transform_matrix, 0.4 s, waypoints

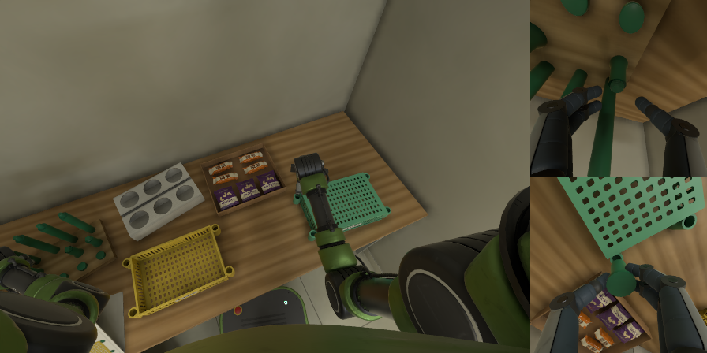R 519 -209 141, -7 -1 -100, -97 22 6, 17, tips 0 -17 144, 12 17 146, -12 17 146. L 355 805 110, 36 30 -88, -63 78 0, 46, tips 0 32 145, 12 -31 146, -12 -31 147. Base. Camera 99 -7 973, 50 -7 -86, -14 -99 0
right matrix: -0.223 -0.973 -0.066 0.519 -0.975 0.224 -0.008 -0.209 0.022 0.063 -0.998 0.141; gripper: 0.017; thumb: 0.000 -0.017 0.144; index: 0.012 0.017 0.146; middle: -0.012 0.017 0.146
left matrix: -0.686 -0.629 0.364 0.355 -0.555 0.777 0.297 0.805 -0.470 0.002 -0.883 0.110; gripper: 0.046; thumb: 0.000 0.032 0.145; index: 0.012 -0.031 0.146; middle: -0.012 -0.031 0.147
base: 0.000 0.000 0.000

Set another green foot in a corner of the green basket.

right matrix: -0.223 -0.973 -0.055 0.521 -0.975 0.222 0.017 -0.209 -0.005 0.057 -0.998 0.110; gripper: 0.002; thumb: 0.000 0.001 0.137; index: 0.012 0.000 0.139; middle: -0.012 0.000 0.139
left matrix: -0.688 -0.622 0.373 0.355 -0.552 0.783 0.286 0.802 -0.470 -0.009 -0.883 0.086; index: 0.012 -0.032 0.146; middle: -0.012 -0.031 0.146
